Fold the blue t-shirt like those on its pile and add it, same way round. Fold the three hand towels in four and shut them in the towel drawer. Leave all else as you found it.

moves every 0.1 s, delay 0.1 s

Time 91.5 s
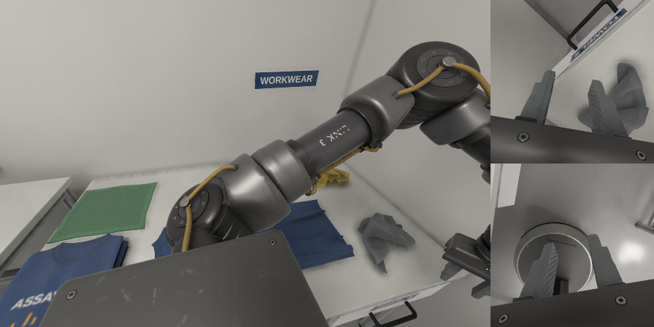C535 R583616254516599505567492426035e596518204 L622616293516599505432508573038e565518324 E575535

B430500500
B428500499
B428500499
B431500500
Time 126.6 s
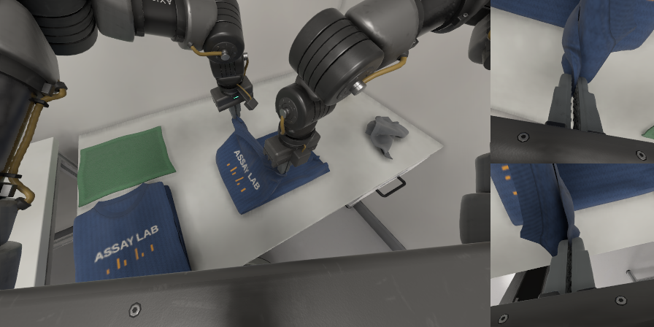C555 R526601315501600505589497545002e580508326 L493602370504596527411516457005e442514318 E495555

R491500502500497500500 L485499499500497500500 B500500483
R490500502500497500500 L484499499500497500500 B500500483
R488500502500497500500 L482499498500497500500 B500500481
R487500502500496500500 L480500498500497500500 B500500480
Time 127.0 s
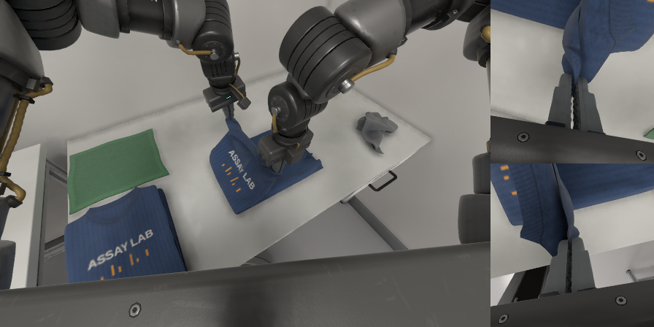C555 R523601316501600505588497548002e576507326 L487602370503596527413516454005e438512317 E495555

R487500502500496500500 L480500497500496500500 B500500479
R486500502500496500500 L478500497501496501500 B500500478
R485500502500496500500 L477500497500495501500 B500500477
R485499501500495500500 L476500496500495500500 B500500476
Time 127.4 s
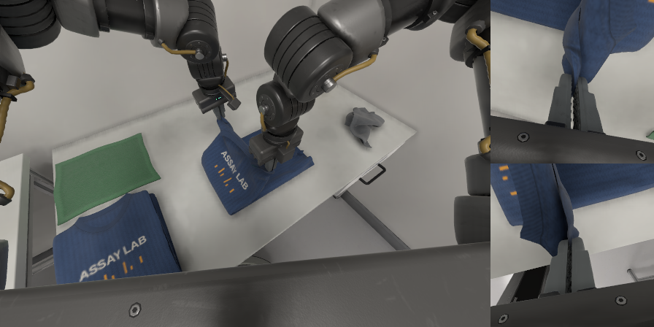C555 R518601317501600505585497552002e571507327 L480602368502596528415516450005e431511316 E495555

R484499501500495500500 L475500496500495500500 B500500476
R483499501500495500500 L474499495500495500500 B500500475
R482500501500495500500 L473499494500495500500 B500500475
R482500501500495500500 L473500493500495500500 B500500474
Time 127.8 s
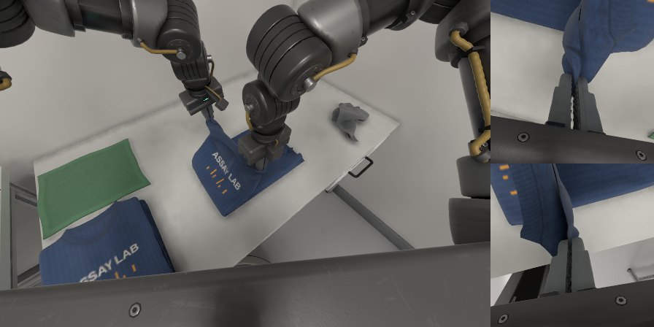C555 R512601317501600505582496558002e566508327 L470602367500596527419516444005e424511315 E495555

R482500501500494500500 L472500493500495500500e479495494 B500500474
R482500501500494500500 L472500493500495501500 B500500474
R481500500500494500500 L471500492500494501500 B500500474
R481500500500495501500 L472500491500494500500 B500500473
